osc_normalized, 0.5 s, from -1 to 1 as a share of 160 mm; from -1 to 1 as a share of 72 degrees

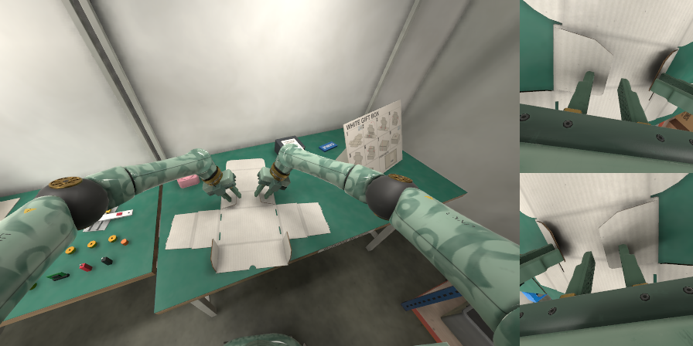R 582 -49 41, -1 45 -89, 2 -89 -45, 34. L 581 62 40, 0 -44 -90, 3 -90 44, 34. Base. Camera 152 -7 586, 71 -6 -70, -8 -100 0

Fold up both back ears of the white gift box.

[0.001, -0.022, 0.082, -0.004, 0.002, 0.001, 0.38, -0.002, 0.021, 0.082, 0.007, -0.001, -0.002, 0.38, 0.000, 0.000, 0.000]
